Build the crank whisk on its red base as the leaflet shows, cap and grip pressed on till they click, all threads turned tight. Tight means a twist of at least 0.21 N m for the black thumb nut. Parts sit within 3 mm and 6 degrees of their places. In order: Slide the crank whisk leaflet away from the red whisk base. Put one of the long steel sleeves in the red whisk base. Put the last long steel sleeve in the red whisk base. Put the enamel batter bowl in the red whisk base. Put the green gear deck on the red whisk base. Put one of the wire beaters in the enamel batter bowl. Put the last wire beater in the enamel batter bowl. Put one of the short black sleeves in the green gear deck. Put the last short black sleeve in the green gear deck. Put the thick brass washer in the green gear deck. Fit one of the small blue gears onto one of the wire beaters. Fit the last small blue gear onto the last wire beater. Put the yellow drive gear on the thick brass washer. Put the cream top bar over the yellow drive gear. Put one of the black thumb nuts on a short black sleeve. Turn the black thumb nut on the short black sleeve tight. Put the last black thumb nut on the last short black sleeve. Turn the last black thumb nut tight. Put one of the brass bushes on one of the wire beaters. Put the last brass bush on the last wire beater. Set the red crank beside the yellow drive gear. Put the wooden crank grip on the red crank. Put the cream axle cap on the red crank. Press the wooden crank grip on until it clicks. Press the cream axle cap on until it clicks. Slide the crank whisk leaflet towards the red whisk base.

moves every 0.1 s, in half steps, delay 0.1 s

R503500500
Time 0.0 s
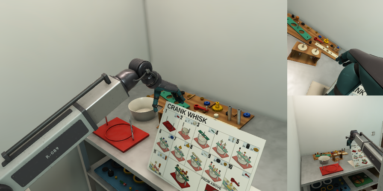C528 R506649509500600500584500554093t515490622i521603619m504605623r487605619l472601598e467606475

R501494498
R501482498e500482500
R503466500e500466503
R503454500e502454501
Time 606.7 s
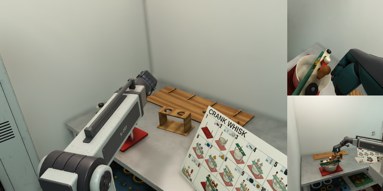C528 R459662540485596523434473570000t522545580i518549619m506537587r491531578l481532571e480622487

R503500497
hold
hold
hold
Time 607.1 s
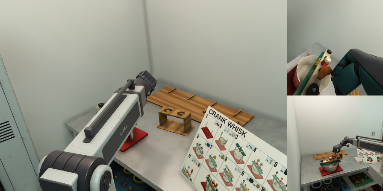C528 R459662539485596523434473570000t522545580i518549619m506537587r491531578l481532571e479622487

R506490505
R509478508
R506458502
R498442493
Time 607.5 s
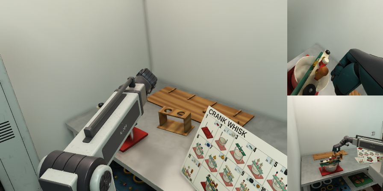C528 R459659540485596523434473570000t522545580i518549619m506537587r491531578l481532571e480620488

R490444481
R483454476
R487468479
R493480486
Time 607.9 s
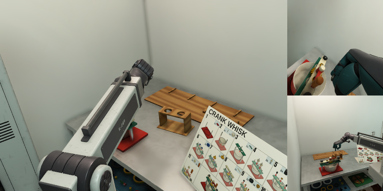C528 R456648536485596523434473570000t522545580i518549619m506537587r491531578l481532571e478611485

hold
R501498498
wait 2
Rt499500502i500503501
Rt498497516i499516504m499505511
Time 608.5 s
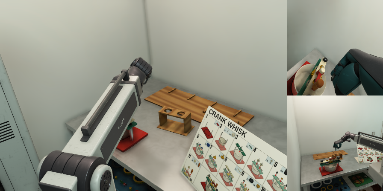C528 R456646535485596523434473570000t522545580i518549619m506537587r491531578l481532571e477609483

Rt496479536i501534504m498521527
Rt495458539i504543501m498552535
Rt495448527i506537497m501561525l501501500
Rt497463510i506524496m502546510
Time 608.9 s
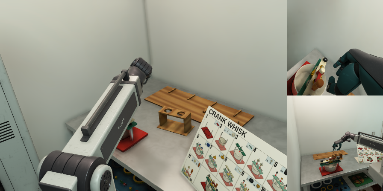C528 R456646535485596523434473570042t517520618i519586623m504568619r491531578l481532571e477609483

Rt499479501m502526500
hold
hold
R521492494498506499500t500503499i500496501m500495500
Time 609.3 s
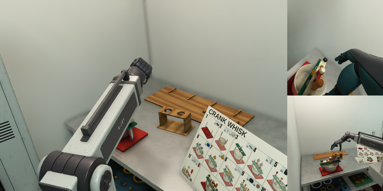C528 R456646535485596523434473570093t515490622i524603619m506605623r491531578l481532571e477609483

R541486487494514498500t500508500i500493502m500490500
R565480481491524495500t500511500i500490503m500488500
R582474476489530494500t500511500i500493502m500489500
R594472471488534493500t500511500i500493502m500489500
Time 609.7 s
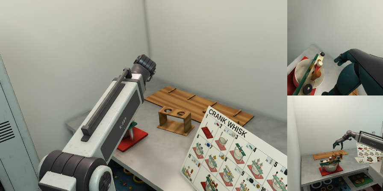C528 R465643532490597520443478579081t516499622i524595622m506595623r491531578l481532571e480606480

R596472468485534493500t499511500i500493501m500489500
R598472466485536493500t499510500i500490501m500489500
R597474464487536494500t500507500i500489500m500489500
R596476459485536496500t500506500i500489500m500493500
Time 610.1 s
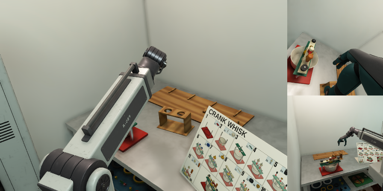C528 R486637525499599512464489593057t515511622i524585623m506582623r491531578l481532571e488598474

R595476457484536497500t500505500i500490500m500495500
R595478454484536497500t500506500i500496500m500496500
R595480451484536497500t500507500i500496500
R593480447484536497500t500500499i500497499m500497499r500500499l501500499
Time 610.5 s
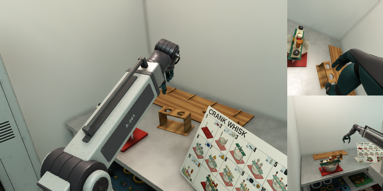C528 R506633516502600501489500599042t515518622i524575623m506574623r491531578l481532571e497591469

R591484443484536500500t500496500i500498500m500499500r499500500l501500500
R590486442483536502500t500498500r499500500
R588486437483536502500t500504500r500500501
R586488433485536503500t500506499i500499500m500498499r500500499l501500499
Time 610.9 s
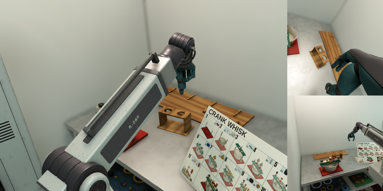C528 R524629503499599489516511598041t515517622i524573623m506573623r491531578l481532571e508586464

R584492432486536504500t500502500i499500500m501500500r501500500l501500500
R581494430485536506500t500501500i500499500
R579494425485536506500i500501500m500501500
R578496421485536506500t500501500
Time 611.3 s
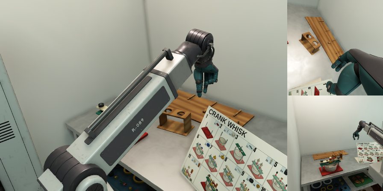C528 R541627488491598480540522589037t515521622i524573623m507572623r492532578l482532571e519582457

R574498419486536507500
R573500418487536510500
R570502415487536510500
R567504412488536511500
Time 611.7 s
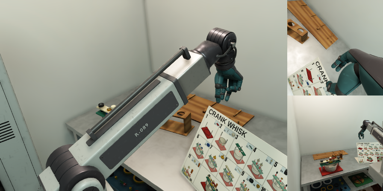C528 R556627471479595475560532573037t515522622i524574623m506573622r492532578l482532571e532580449

R564506413490536510500
R561508410490536510500
R557512412490534512500
R546520429491528511500
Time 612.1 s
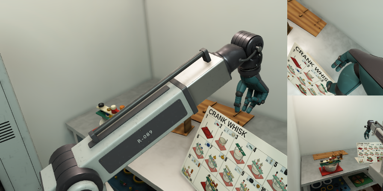C528 R568628452465591476574542552037t515522622i524574623m506573622r492532578l482532571e545580438

R532530451494522508500
R518532476497512503500
R508528494499504502500
R503516500
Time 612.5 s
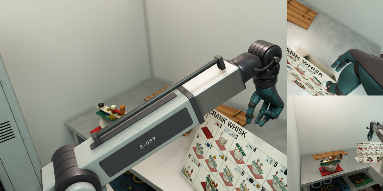C528 R574634443457588479578548541037t515522622i524574623m506573622r492532578l482532571e553584431

hold
hold
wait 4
R500502500
hold
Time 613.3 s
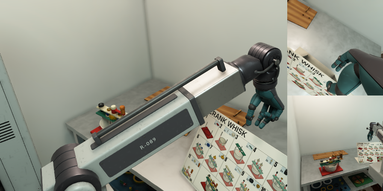C528 R574635443457588479578548540037t515522622i524574623m506573622r492532578l482532571e553586431

hold
hold
R503514497
R501528493498500499500
R493540489
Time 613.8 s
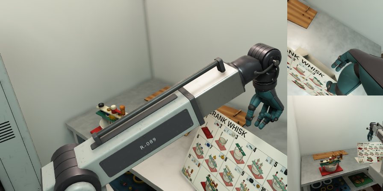C528 R574637443457588479578548540037t515522622i524574623m506573622r492532578l482532571e553587430

R486542489
R486534491
R491522495
R497510497
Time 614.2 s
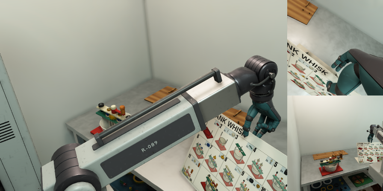C528 R571645441458588478578548540037t515522622i524574623m506573622r492532578l482532571e550594429

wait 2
Rt500502500i500498500m500499500
Rt500505500i500495500m500496500
hold
Rt500504500i500495500m500496500
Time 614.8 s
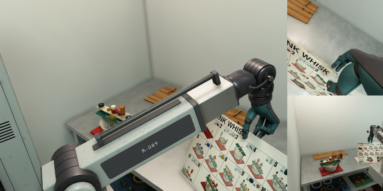C528 R571646441458588478578548540033t515523622i524572623m506572622r492532578l482532571e549595428

Rt500504500i500495500m500496500
Rt500504500i500495500m500496500
Rt500504500i500495500m500496501
Rt500504500i500495499m500496500
